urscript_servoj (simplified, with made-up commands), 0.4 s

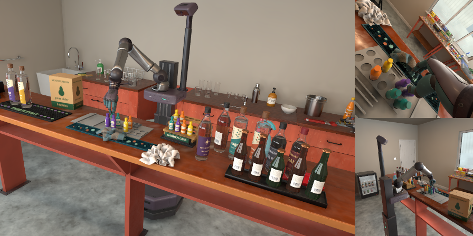R joints 59 50 64 101 -58 26 10, 590 -63 127, 0 0 -100, 95 30 0, 27, tips 16 26 124, 24 68 125, 6 68 125, -10 40 66, -21 39 60. Torso joints 857. Base. Camera 1826 819 674, -88 -32 -35, -37 92 9
servoj([1.0332, 0.8796, 1.1121, 1.7699, -1.0144, 0.4509, 0.1801])
rq_move(183)
set_thumb([0.016, 0.026, 0.124])
set_index([0.024, 0.068, 0.125])
set_middle([0.006, 0.068, 0.125])
set_ring([-0.010, 0.040, 0.066])
set_little([-0.021, 0.039, 0.060])
set_torso([0.857])
set_base([0.000, 0.000, 0.0000])

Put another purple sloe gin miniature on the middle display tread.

servoj([1.0296, 0.8766, 1.1102, 1.7715, -1.0151, 0.4489, 0.1853])
set_thumb([0.015, 0.026, 0.124])
set_index([0.024, 0.069, 0.125])
set_ring([-0.010, 0.040, 0.065])
